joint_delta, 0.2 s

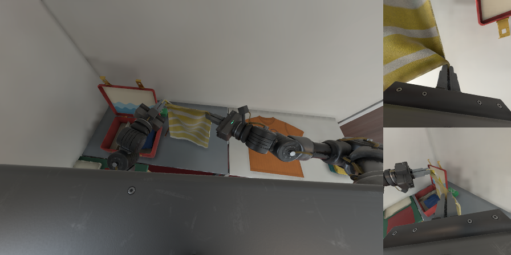R joints 43 48 -87 140 14 -40 45, 419 -54 418, 59 76 -28, 79 -61 0, 3. L joints -12 4 -7 139 -15 -46 162, 476 155 417, 94 -31 -17, 35 80 49, 3. Torso joints 944. Base. Head 3 61. Camera 116 3 862, 48 3 -88, 5 -100 0

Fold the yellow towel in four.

R500502496483494514507497 L499498501482502512490498 B500500500
